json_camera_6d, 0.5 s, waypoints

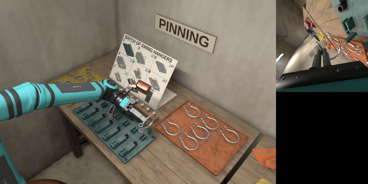R 27 125 1000, 77 60 -23, 7 28 96, 8. Base. Camera 900, 0 -75 -66
{"arm": {"position": [0.027, 0.125, 1.000], "rotation": [-0.638, 0.750, -0.176, 0.065, 0.280, 0.958], "gripper": 0.008}, "base": [0.000, 0.000, 0.000]}

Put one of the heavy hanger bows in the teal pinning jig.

{"arm": {"position": [0.003, 0.161, 1.008], "rotation": [-0.640, 0.735, -0.223, 0.055, 0.334, 0.941], "gripper": 0.000}, "base": [0.000, 0.000, 0.000]}
